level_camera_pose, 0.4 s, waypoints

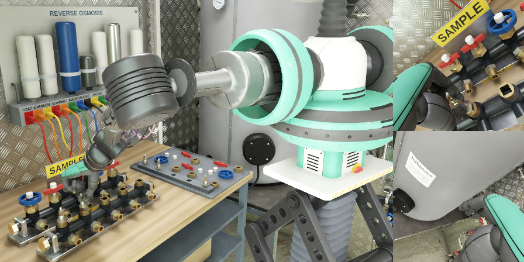R 453 111 1272, 0 100 -1, -13 1 99, 96, tips 15 -12 123, 21 106 124, 4 106 125, -13 107 122, -28 104 102. L -293 484 859, -9 100 1, 85 8 -52, 0, tips 14 -41 122, 15 -60 127, 6 -44 68, -10 -41 60, -21 -41 54. Base. Camera 597, 0 32 95, 100 -1 0
R613528568500600499487501599096t500500500i500500500m500500500r500500500l500500500 L427621465491600501585508448000t500500500i500500500m500500500r500500500l500500500 B500500500

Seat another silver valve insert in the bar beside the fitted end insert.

R612528568500600499486501599096 L427627463493600500585506448000t502495499i503515495m500500499l500501501 B500499500
